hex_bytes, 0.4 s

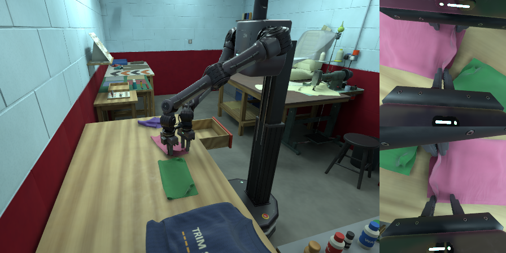R -27 646 1088, -5 100 0, -63 -3 78, 36. L -111 638 1022, 1 100 10, 63 7 -78, 4. Base. Camera 1463, 0 42 91, 100 0 0

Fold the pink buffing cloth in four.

86E80182E8097BC7FBAC5800800800800800800F18800800800
